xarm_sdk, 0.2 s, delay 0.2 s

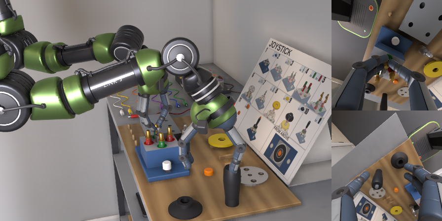R 533 -320 144, -6 3 -100, -87 49 6, 76, tips 0 -47 146, 12 46 147, -12 46 147. L 481 -4 109, -4 -10 -99, 93 35 -8, 3, tips 0 12 145, 12 -5 145, -12 -11 147. Base. Camera 272 -1111 601, 20 91 -37, 97 -23 -6
right.set_servo_cartesian([533.3, -320.3, 143.9, 176.3, -0.1, -119.7])
right.set_gripper_position(515)
right.move_thumb(0.0, -47.3, 145.6)
right.move_index(11.5, 46.2, 146.7)
right.move_middle(-11.5, 46.3, 146.5)
left.set_servo_cartesian([480.6, -4.1, 109.0, -175.6, 4.5, 110.9])
left.set_gripper_position(18)
left.move_thumb(0.0, 11.6, 145.1)
left.move_index(11.5, -4.9, 144.9)
left.move_middle(-11.5, -11.3, 147.2)
base.move(0.0, 0.0, 0.0)

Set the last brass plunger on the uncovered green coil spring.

right.set_servo_cartesian([606.0, -255.5, 113.8, 177.6, 0.1, -119.0])
right.set_gripper_position(518)
right.move_thumb(0.0, -47.6, 145.4)
right.move_index(11.5, 46.6, 146.5)
right.move_middle(-11.5, 46.4, 146.5)
left.set_servo_cartesian([481.0, -4.1, 110.2, -175.6, 4.5, 110.9])
left.set_gripper_position(110)
left.move_thumb(0.0, 19.9, 145.2)
left.move_index(11.5, -14.8, 145.3)
left.move_middle(-11.5, -19.4, 146.9)
base.move(0.2, 0.0, 0.0)
